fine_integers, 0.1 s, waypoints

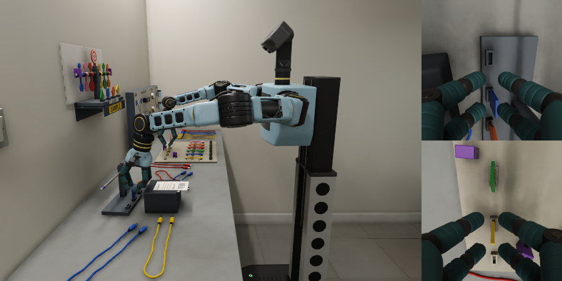R 584 -336 75, 6 6 -100, -100 2 -6, 13, tips 19 -15 131, 19 14 131, -19 15 131, -19 -14 131. L 613 289 85, 26 0 -97, 96 -8 26, 11, tips 19 14 131, 19 -14 131, -19 -14 131, -19 14 131. Base. Camera 356 1212 470, -1 -97 -24, -100 1 0
58391,-33566,7489,-21453,21784,-78,1319,1858,-1499,13132,1857,1440,13105,-1857,1454,13108,-1857,-1432,13109,61277,28895,8546,21723,19963,2928,1137,1858,1381,13090,1857,-1375,13110,-1857,-1409,13122,-1857,1374,13092,0,0,0

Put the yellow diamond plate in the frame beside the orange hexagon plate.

58460,-33652,7449,-21435,21807,-212,1357,1858,-1491,13163,1857,1499,13125,-1857,1508,13127,-1857,-1555,13153,59277,28910,10546,21955,20131,2605,1137,1858,1387,13087,1857,-1386,13105,-1857,-1357,13062,-1857,1362,13096,-13,-24,-3
